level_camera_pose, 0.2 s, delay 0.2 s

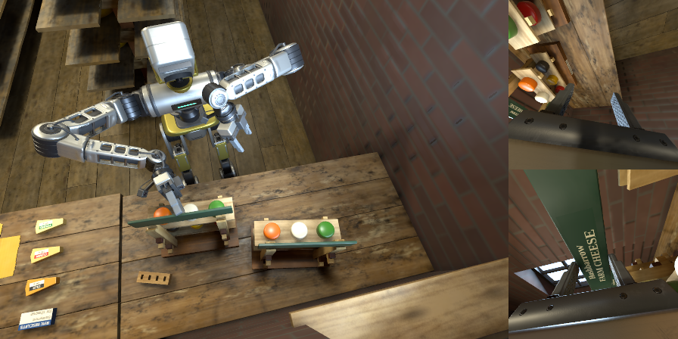R -193 738 204, 51 -2 -86, 4 100 0, 55. L -7 747 475, 41 90 -14, 34 0 94, 69. Base. Camera 1119, 4 90 43, 100 -4 0
R452685301551498414504600500055 L498687369541590486534500594069 B500500500

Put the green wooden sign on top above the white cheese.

R452689301550499414501600499045
